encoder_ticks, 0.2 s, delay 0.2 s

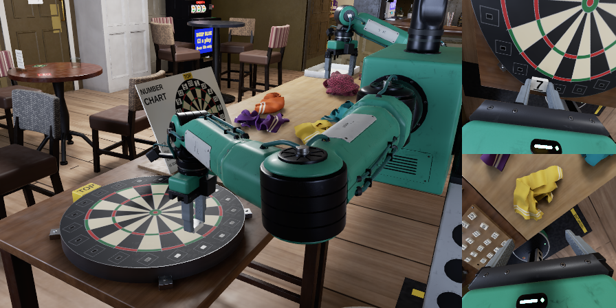R joints 104 91 -78 121 -76 112 -118, 394 -480 260, -1 0 -100, -48 -88 0, 110. L joints 89 92 -94 128 87 -86 37, 400 449 80, -1 0 -100, 3 -100 0, 33. Torso joints 577. Base. Camera -65 1085 545, 47 -80 -37, -86 -52 2
3230,3079,1163,3424,1183,3322,702,110,3057,3093,983,3501,3037,1073,2474,33,577,0,0,2048

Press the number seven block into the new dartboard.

3230,3079,1163,3423,1182,3322,701,110,3029,3129,980,3437,3025,1099,2361,23,577,0,0,2048
